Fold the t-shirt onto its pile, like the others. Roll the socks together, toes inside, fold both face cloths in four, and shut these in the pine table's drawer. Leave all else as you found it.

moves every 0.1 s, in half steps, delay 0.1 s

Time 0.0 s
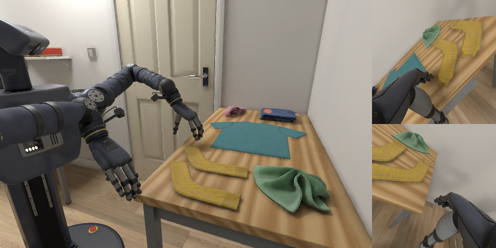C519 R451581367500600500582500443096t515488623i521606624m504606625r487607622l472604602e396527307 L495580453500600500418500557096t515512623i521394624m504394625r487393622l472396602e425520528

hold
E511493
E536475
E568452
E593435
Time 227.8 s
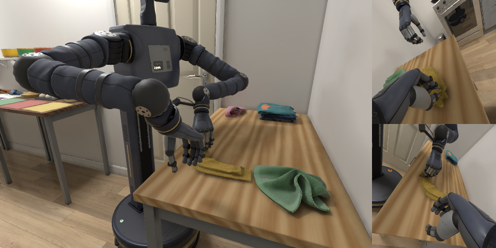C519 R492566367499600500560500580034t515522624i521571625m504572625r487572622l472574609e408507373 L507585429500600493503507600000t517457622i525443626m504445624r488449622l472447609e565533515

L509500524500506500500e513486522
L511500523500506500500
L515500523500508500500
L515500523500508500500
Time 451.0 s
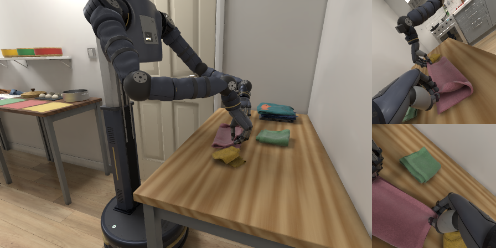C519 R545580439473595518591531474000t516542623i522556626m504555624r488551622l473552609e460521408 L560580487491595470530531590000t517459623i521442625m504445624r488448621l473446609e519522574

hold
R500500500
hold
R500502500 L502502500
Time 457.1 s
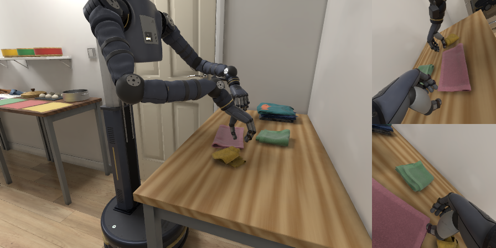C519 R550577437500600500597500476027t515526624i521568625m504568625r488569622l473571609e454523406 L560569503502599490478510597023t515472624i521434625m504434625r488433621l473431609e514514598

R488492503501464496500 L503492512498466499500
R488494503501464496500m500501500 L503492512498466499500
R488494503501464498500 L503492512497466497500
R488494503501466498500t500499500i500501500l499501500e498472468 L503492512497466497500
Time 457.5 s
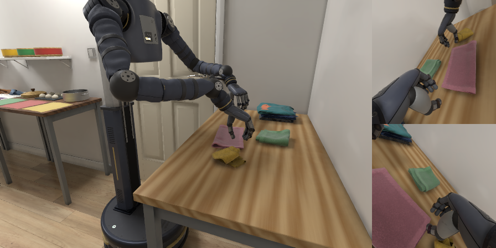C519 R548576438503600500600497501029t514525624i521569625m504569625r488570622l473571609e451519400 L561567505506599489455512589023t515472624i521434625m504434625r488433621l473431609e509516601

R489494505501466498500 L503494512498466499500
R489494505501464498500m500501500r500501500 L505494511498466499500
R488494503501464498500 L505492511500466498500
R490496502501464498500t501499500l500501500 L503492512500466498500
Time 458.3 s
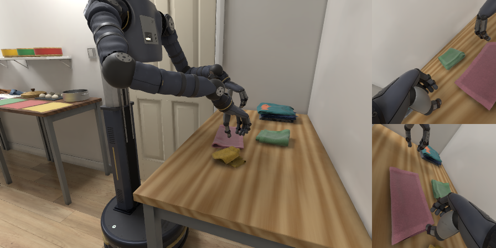C519 R543574440506600504585493552031t515524624i521570625m504570625r488571622l472573609e452507390 L563564511514598491417517554023t515472624i521434625m504434625r488433621l473431609e494527597

R488508503502464500500 L511496534500480498500
R489506505502464500500 L511496534500480498500
R489506505502464500500 L511494534500480498500
R488506503501464498500 L511496534500480498500
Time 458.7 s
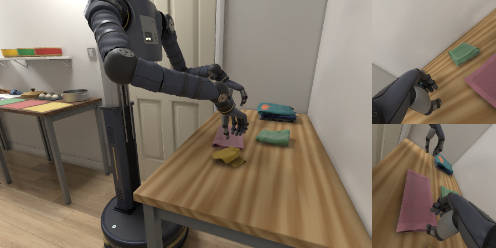C519 R541575441505600506568492573032t515523624i521570625m504570625r488571622l472573609e454505389 L565563518517598492410519539023t515472624i521434625m504434625r488433621l473431609e490528598

R488508503501464498500 L510496532501480498500
R490508502502464500500 L510496532501480498500
R491508504502464500500 L511496534500480498500
R491508504501468498500 L510496531500482498500
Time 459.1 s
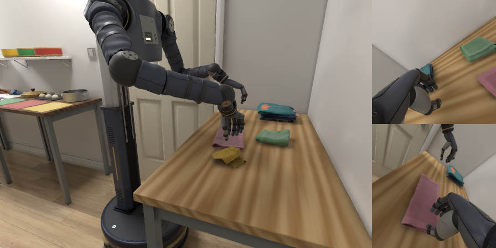C519 R538577442504600509545490589032t515523624i521570625m504570625r488571622l472573609e457507392 L568562525520598495405520525023t515472624i521434625m504434625r488433621l473431609e487529598

R492512502500480498500 L507496519
R496518499 L501498506500496500500
R500520500e508502506
R500520500
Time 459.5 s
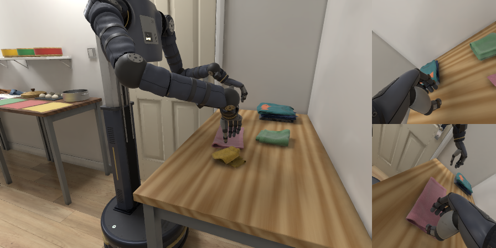C519 R537580442504599510531489595032t515523624i521570625m504570625r488571622l472573609e459509394 L569561530521598497404521516023t515472624i521434625m504434625r488433621l473431609e485530598

R500518500
R500518500
R500512500
L500500500
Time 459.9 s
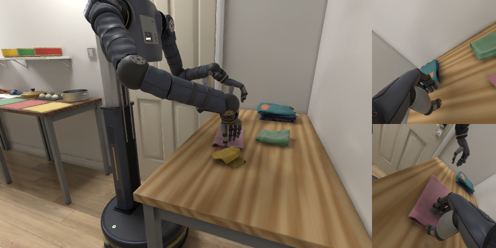C519 R537584442503599510531489595032t515523624i521570625m504570625r488571622l472573609e460510396 L569561530521598497404521516023t515472624i521434625m504434625r488433621l473431609e485530598

hold
hold
hold
R500504500
R500508500
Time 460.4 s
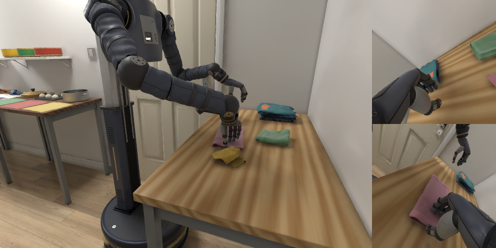C519 R537585442504599510531490595032t515523624i521570625m504570625r488571622l472573609e460510396 L569561530521598497404521516023t515472624i521434625m504434625r488433621l473431609e485530598

R500508500
R500506500
R500506502
R500506502i500501500
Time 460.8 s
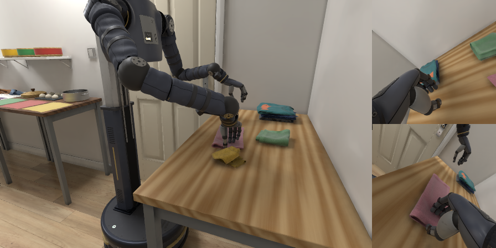C519 R537586442504599510531489595031t515524624i521570625m504570625r488571622l472573609e460511397 L569561530521598497404521516023t515472624i521434625m504434625r488433621l473431609e485530598

hold
Rt499499500
hold
Rt499499501
Ri499501500m500501500
hold
Rt500502500i500499500m500499500r500494500l500494500
R500506502t500508498i500496499m500498499l500493500
Rt501514497i500493499m500496500r500494500
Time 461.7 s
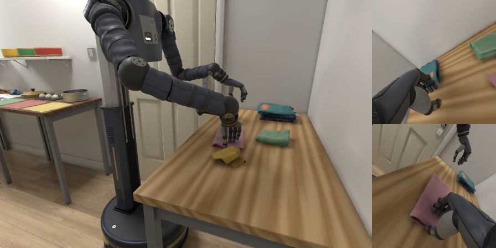C519 R537586442504599510531490595031t515523625i520570625m504570625r488570622l472572609e460511397 L569561530521598497404521516023t515472624i521434625m504434625r488433621l473431609e485530598

R501506504t501514496i500493498m500496499
R501504504i500494499r500498500
R500504502t500506498i500495499m500497499r500498500l500498500
R500504502t500503500m500498500
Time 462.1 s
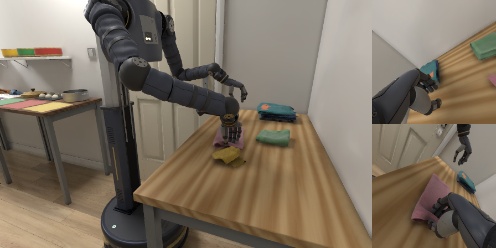C519 R537586443504599510531489595013t516537621i521564624m504566624r488564622l472566609e461511398 L569561530521598497404521516023t515472624i521434625m504434625r488433621l473431609e485530598

R500504502t500503500m500498500l500498500
R500506502i500496499m500498500r500499500l500498500
R501506504t500505499i500496499m500498500r500498500l500498500
Ri500496500l500498500
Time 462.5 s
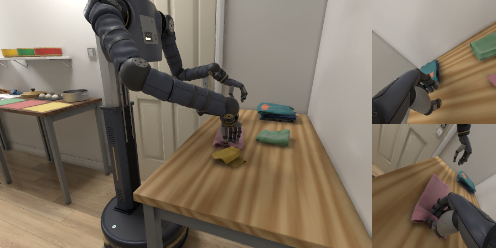C519 R537587444504599510531489594010t516537622i521562624m504564624r488562621l472564609e461511398 L569561530521598497404521516023t515472624i521434625m504434625r488433621l473431609e485530598

R501504504m500498501
R501504504i500496500r500499500l500498500
R501506504t500506498i500496499m500498500r500498500
R501506506t500507498i500496499m500498500r500498500l500498500
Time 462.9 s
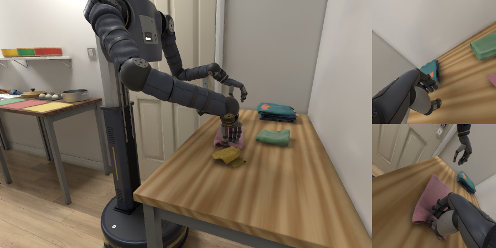C519 R538587444504599510531489594008t517537622i521560624m504561624r488560621l472562609e461512398 L569561530521598497404521516023t515472624i521434625m504434625r488433621l473431609e485530598

Ri500496499m500498500r500498500l500498500
R501506504
Rt500508498
Ri500496499m500499500r500499500
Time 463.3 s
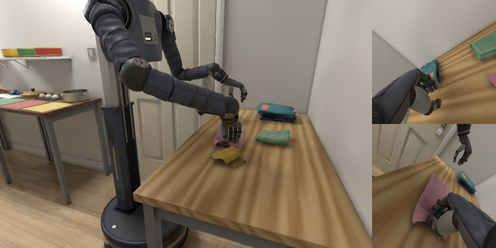C519 R538587445504599510531489594007t517537622i521559624m504560624r488558621l473560609e462512399 L569561530521598497404521516023t515472624i521434625m504434625r488433621l473431609e485530598

Rl500499500
Rm500498500
Rt499508497i500495499r500499500
hold
Rt499509497l500499500
hold
R500496502
R501490504497500503500m500498500r500499500
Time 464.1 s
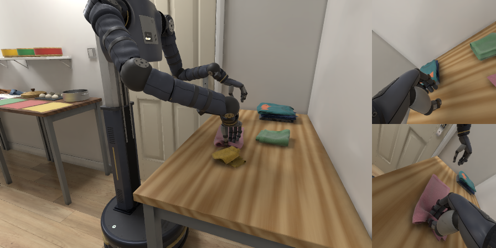C519 R538586445504599510531489594006t517537623i521558624m504559624r488556621l473558609e462512399 L569561530521598497404521516023t515472624i521434625m504434625r488433621l473431609e485530598

R500486508495498503500i500495498
R501480510493498504500
R502476508t499510497i499494498r500499500l500499500
R503474505494500501500
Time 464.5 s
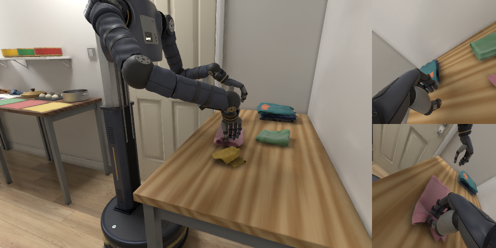C519 R538583447501600506530494595006t517538623i521559624m504559625r488555621l473558609e463510398 L569561530521598497404521516023t515472624i521434625m504434625r488433621l473431609e485530598

R501482504494500501500
R500490502m500497499
hold
hold
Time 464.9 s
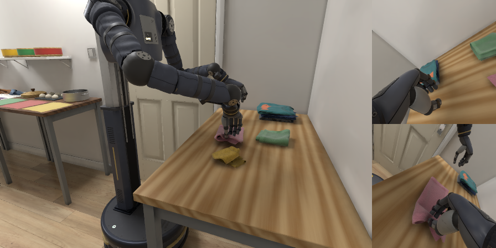C519 R538579448501600503530497595005t517539623i520559625m504559625r488555621l473557609e464507396 L569561530521598497404521516023t515472624i521434625m504434625r488433621l473431609e485530598

Rr500499500
R501496504498500500500
R505486513493500504500
R507478519489500505500
R507476521488500503500
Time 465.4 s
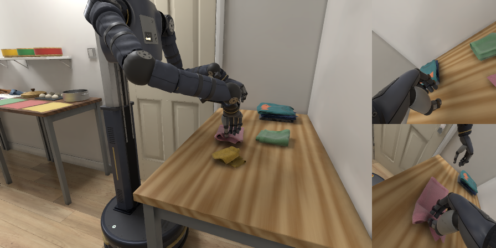C519 R539578448499600501531499595005t517539623i520559625m504558625r488554622l473557609e465506397 L569561530521598497404521516023t515472624i521434625m504434625r488433621l473431609e485530598

R507478521488500503500
R507476521488500503500l500499500
R508480523488500503500
R507484527488500503500
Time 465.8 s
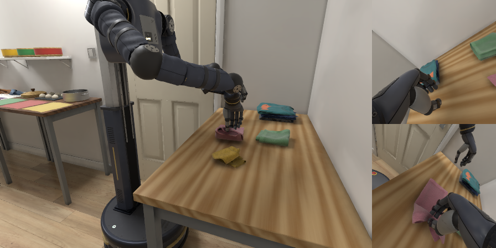C519 R540573453497600492531509595005t517538623i520559624m504558625r488554621l473556609e470503398 L569561530521598497404521516023t515472624i521434625m504434625r488433621l473431609e485530598

R507486529489500505500
R510488531489500505500e532484519
R510488531488500503500i500493499e532482521
R510488531488500503500
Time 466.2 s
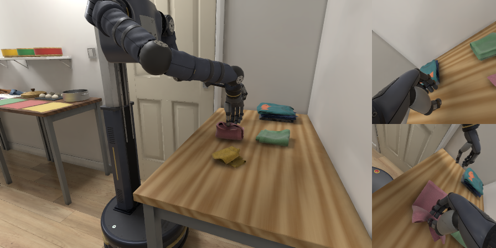C519 R542570459494598483530518594005t517538623i520559624m504558625r488554621l473556609e476500401 L569561530521598497404521516023t515472624i521434625m504434625r488433621l473431609e485530598

R510490531488500503500i500493498m501497499
R508496531488500503500t500511497r500499500
R510500532488500503500i500493498l500499500
R511502534489500505500t500511496i500493498m500497499
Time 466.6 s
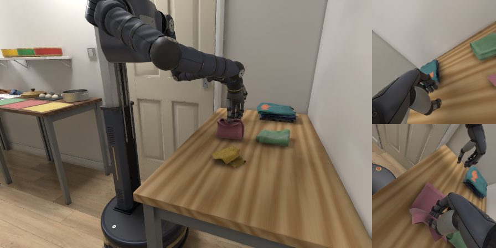C519 R544568465492596474529527592004t517538623i520558625m504558625r488554621l473556609e483497407 L569561530521598497404521516023t515472624i521434625m504434625r488433621l473431609e485530598

R511502534489500505500t500511496i500492498m500496499r500499500
R511500534488500503500l500499500
R510502532490500502500t500512496i500492497r500499500
R508508531490500502500r500499500
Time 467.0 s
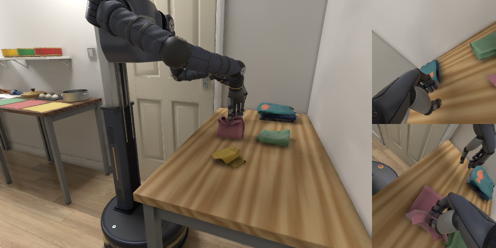C519 R546568472488593466529536589004t517538624i521558626m504557625r488553622l473555609e489497416 L569561530521598497404521516023t515472624i521434625m504434625r488433621l473431609e485530598

R507512529490500502500
R509512529492500502500
R509514529492500502500
R507514529492500502500
